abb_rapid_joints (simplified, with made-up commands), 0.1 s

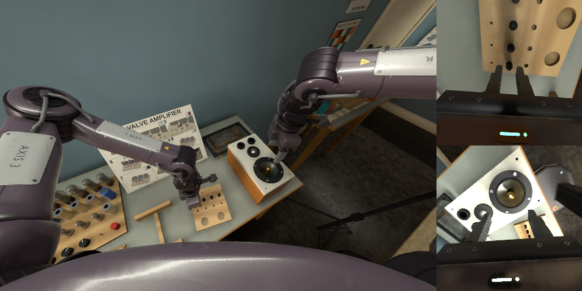R joints 133 43 -129 118 -70 24 69, 429 -199 1093, -1 0 -100, -100 0 1, 66. L joints 95 25 -127 119 -57 -12 107, 328 98 877, 0 0 -100, -95 -30 0, 24. Torso joints 804. Base. Head 0 52. Camera 131 -1 1507, 61 0 -79, 0 -100 0
T_ROB_R: MoveAbsJ [133.5,42.6,-128.6,118.1,-69.7,24.0,68.9], v10, fine, tool0;
T_ROB_R: g_MoveTo 65.9;
T_ROB_L: MoveAbsJ [95.2,24.8,-126.9,119.2,-57.0,-12.0,106.8], v10, fine, tool0;
T_ROB_L: g_MoveTo 24.0;
Set_torso [803.6];
Set_base [0.0,0.0,0.0];
Set_head [0.0,51.9];

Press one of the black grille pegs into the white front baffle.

T_ROB_R: MoveAbsJ [133.4,42.7,-128.7,118.1,-69.6,23.8,68.9], v10, fine, tool0;
T_ROB_L: MoveAbsJ [91.9,24.9,-126.6,117.0,-56.7,-14.0,104.9], v150, fine, tool0;
Set_torso [805.0];
Set_head [-0.2,51.8];
